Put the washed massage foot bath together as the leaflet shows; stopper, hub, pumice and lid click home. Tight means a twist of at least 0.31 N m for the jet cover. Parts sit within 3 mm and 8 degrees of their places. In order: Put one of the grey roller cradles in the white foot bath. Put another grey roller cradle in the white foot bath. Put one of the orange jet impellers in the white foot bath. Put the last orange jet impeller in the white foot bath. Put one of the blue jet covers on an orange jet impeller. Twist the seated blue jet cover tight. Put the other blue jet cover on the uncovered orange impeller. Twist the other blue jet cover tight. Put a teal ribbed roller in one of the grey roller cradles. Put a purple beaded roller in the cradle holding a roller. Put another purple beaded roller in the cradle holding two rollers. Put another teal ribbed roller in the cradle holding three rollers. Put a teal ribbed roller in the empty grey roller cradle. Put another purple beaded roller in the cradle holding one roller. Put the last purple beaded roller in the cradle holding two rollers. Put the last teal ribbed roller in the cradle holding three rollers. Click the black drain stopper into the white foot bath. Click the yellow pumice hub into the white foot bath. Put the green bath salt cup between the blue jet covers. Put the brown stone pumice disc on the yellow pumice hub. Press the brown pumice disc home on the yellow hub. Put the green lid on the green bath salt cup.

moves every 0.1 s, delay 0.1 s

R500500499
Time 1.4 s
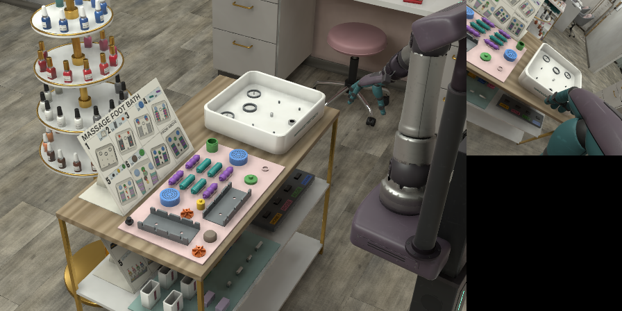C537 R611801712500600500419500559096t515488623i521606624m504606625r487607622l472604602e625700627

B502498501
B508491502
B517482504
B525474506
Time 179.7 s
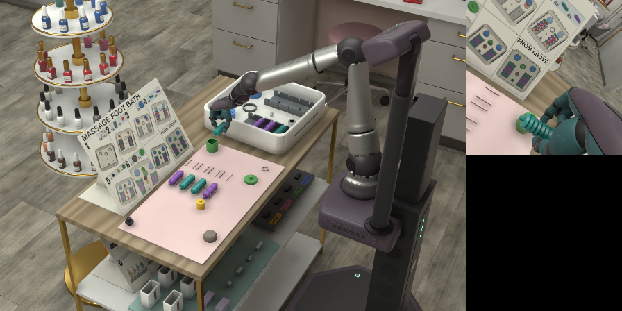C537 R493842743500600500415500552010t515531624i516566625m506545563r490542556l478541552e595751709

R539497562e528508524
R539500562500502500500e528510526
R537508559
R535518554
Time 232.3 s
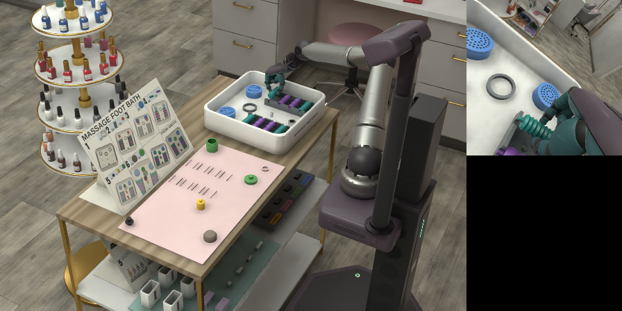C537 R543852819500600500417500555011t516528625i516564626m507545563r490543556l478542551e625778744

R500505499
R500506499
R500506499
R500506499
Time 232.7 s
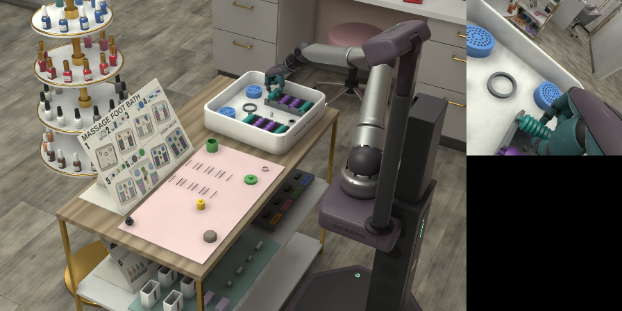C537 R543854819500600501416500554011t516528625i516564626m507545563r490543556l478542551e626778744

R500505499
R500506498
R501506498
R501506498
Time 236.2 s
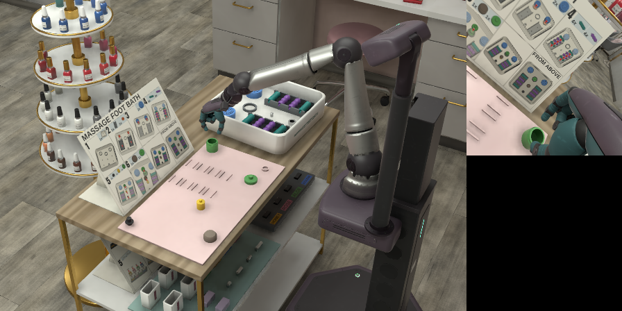C537 R483842734501600501408500539020t515523625i515572625m506543574r490540566l479539559e589754713

R461500438500496501500
R461500438500497500500
R460500438500497500500
R461501438500497500500e460514487
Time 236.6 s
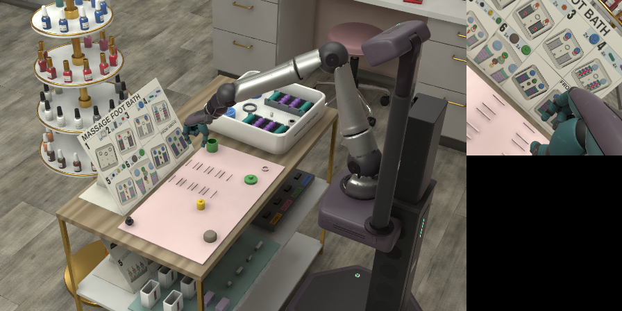C537 R471842717500600501407500536020t515523625i515572625m506543574r490540566l479539559e578756708

R461501439500497501500
R461502439499497501500
R461502439499496501500
R461503439
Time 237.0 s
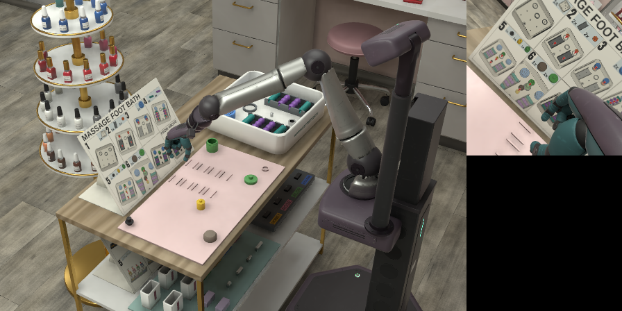C537 R455842695501600500405500532020t515523625i515572625m506543574r490540566l479539559e565761704

R461504438500496500500
R461505439
R462506439500496501500e458533470
R462508439500496501500e459537467
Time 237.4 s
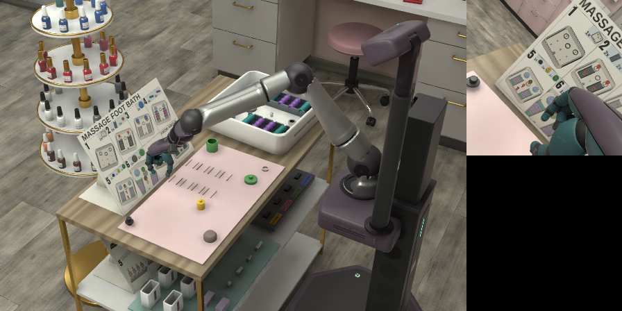C537 R442844676501600500404501529020t515523625i515572625m506543574r490540566l479539559e551768696

R462510440e460542464
R463514441500497501500
R465518444500497501500
R473522456500497501500
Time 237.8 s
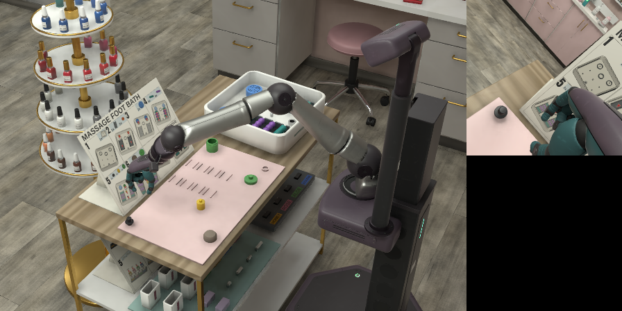C537 R428847657501600500403501525020t515523625i515572625m506543574r490540566l479539559e537781686

R481523469
R490517483
hold
hold
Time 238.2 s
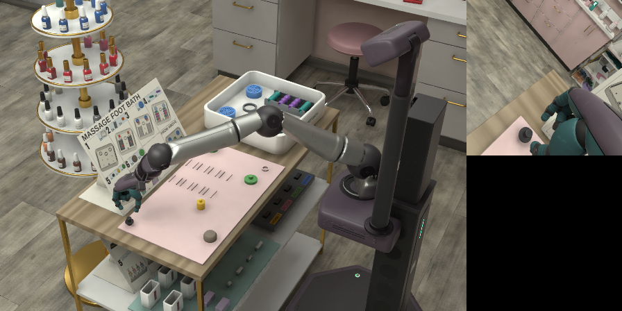C537 R420854645501600500403501523020t515523625i515572625m506543574r490540566l479539559e530793676

hold
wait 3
R502499501
R502499502
hold
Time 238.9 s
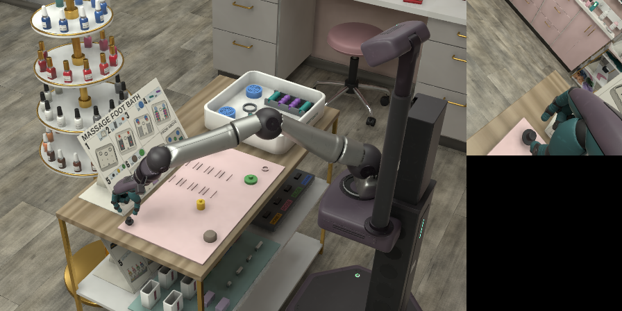C537 R420855645500600500403500523020t515523625i515572625m506543574r490540566l479539559e529794675

hold
hold
R502508500t500502500i500497501
R503516500t500505499i500497500
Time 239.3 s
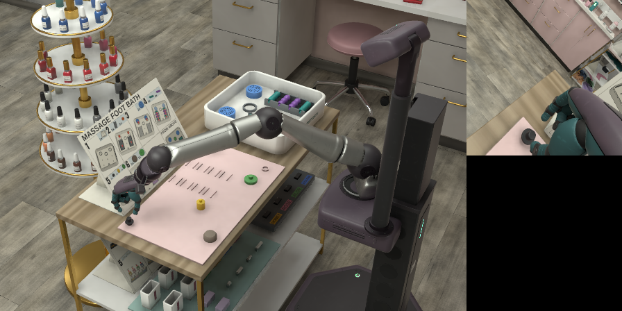C537 R420855645500600500403500523020t515523625i515572625m506543574r490540566l479539559e529793675

R503522500t500501500
R502521501
R502514501
R501507501
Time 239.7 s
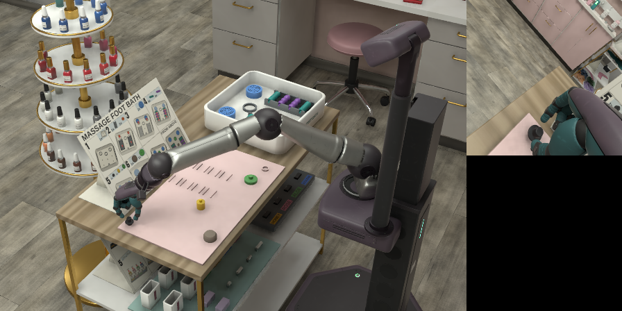C537 R420862645500600500403500523017t515525624i516569625m506543574r490540566l479539559e529795676

hold
R501500500
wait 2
Rt500505500i499496500
hold
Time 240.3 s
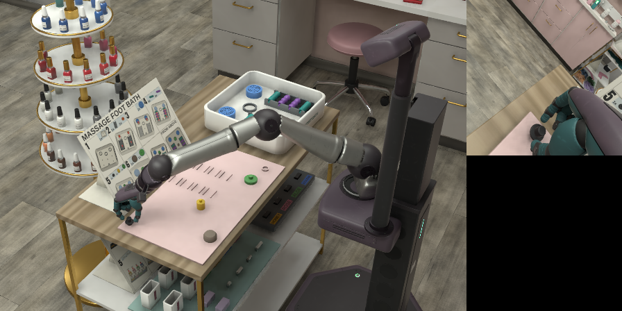C537 R420863645500600500403500523017t515524625i516569625m506543574r490540566l479539559e529795676

Rt500505500i500496500
Rt500505500i500496500
Rt500504500i500496500
Rt500505500i500496500
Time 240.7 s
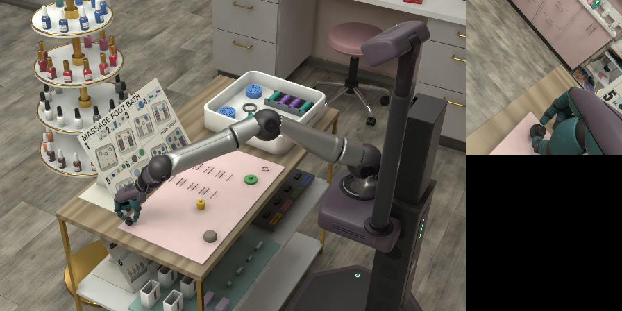C537 R420863645500600500403500523009t515530625i515565625m506543574r490540566l479539559e529795676

Rt500505500i501495500
Rt500505500i501495500
Rt500504499i500497499
Rt501510496i501491496m500500498r500500498l500501499
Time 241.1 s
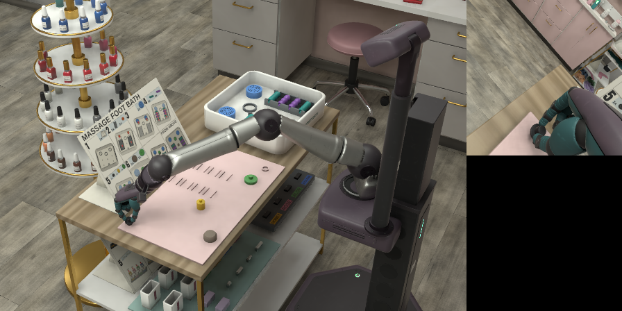C537 R420863645500600500403500523003t515534625i516561626m506543574r490540566l479539559e529795676

Rt501516494i502485494m500500497r500500497l501500497
Rt502517493i503484494m500500497l501501497
R503491501m500500497r500500497
R504478503t502516494m500500497r500500497l501501498
